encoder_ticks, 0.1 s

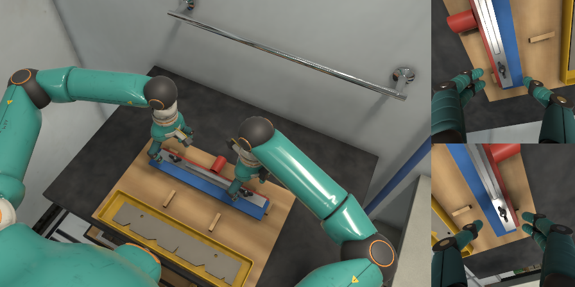R joints 93 50 -58 106 87 -100 93, 468 -102 96, 0 0 -100, 94 -33 0, 67, tips 0 -44 145, 12 40 146, -12 41 147. L joints 97 56 -64 108 -89 94 -125, 467 124 97, 0 0 -100, -95 30 0, 66, tips 0 43 145, 12 -41 147, -12 -39 146. Torso joints 431. Base. Camera 81 -226 916, 47 26 -84, 48 -87 0
3103,2620,1392,3249,3036,908,3111,67,0,-44,145,12,40,146,-12,41,147,3149,2688,1316,3272,1034,3122,624,66,0,43,145,12,-41,147,-12,-39,146,431,0,0,2048

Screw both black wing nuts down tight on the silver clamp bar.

3108,2681,1421,3339,3047,896,3093,73,0,-46,145,12,45,146,-12,44,146,3153,2757,1346,3357,1044,3123,690,72,0,45,145,12,-44,147,-12,-44,147,431,0,0,2048
